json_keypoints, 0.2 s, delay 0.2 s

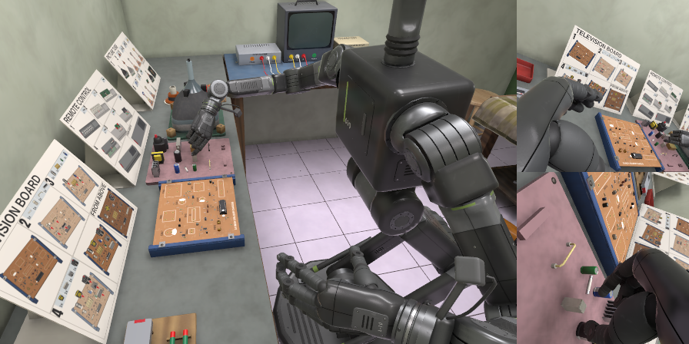R 498 -357 53, 59 0 -81, 0 100 0, 19, tips 15 23 124, 15 71 126, 6 43 74, -10 40 66, -22 39 59. L 276 351 281, 9 -96 -27, -99 -8 -7, 96, tips 15 12 123, 21 -106 124, 4 -106 125, -13 -107 122, -28 -104 102. Base. Camera 414 658 685, -11 -79 -60, -99 15 -1
{"right": {"points": [427.4, -357.0, 150.2, 497.8, -376.7, 53.1, 498.0, -337.9, 53.1], "thumb": [15.1, 23.2, 124.4], "index": [15.2, 70.7, 125.5], "middle": [6.3, 43.2, 74.4], "ring": [-10.1, 40.3, 66.0], "little": [-21.6, 39.3, 59.1]}, "left": {"points": [264.7, 465.7, 313.4, 218.2, 346.1, 277.4, 333.6, 355.0, 285.6], "thumb": [15.0, 12.0, 123.1], "index": [21.1, -105.7, 124.2], "middle": [4.0, -106.2, 125.3], "ring": [-12.6, -106.9, 121.5], "little": [-28.1, -104.4, 102.2]}, "base": [0.0, 0.0, 0.000]}

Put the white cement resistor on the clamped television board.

{"right": {"points": [425.2, -358.8, 137.7, 495.5, -374.2, 40.2, 495.3, -341.8, 40.4], "thumb": [15.1, 27.8, 124.4], "index": [15.2, 65.5, 125.5], "middle": [6.1, 43.4, 73.9], "ring": [-10.5, 40.4, 65.5], "little": [-21.2, 39.1, 58.3]}, "left": {"points": [264.7, 465.6, 313.5, 218.2, 346.0, 277.3, 333.5, 354.9, 285.5], "thumb": [15.0, 11.9, 123.1], "index": [21.1, -105.6, 124.2]}}
